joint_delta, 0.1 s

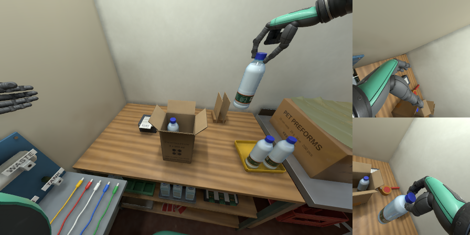R joints 89 47 -47 80 92 -79 -13, 567 -205 513, 19 18 -97, 69 68 26, 23, tips 15 26 125, 24 64 126, 7 65 125, -10 42 56, -22 41 52. L joints -2 32 71 127 79 -92 87, 330 481 463, 75 -66 -7, -58 -70 43, 96, tips 15 12 123, 21 -106 124, 4 -106 125, -13 -107 122, -28 -104 102. Torso joints 384. Base. Head 8 38. Camera 94 12 603, 77 12 -63, 15 -99 0

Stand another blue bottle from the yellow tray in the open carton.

R500465488537474517562485t504531488i498485495m499487495r500500500l501500501 L499496501500500500497500 T502 B500500500
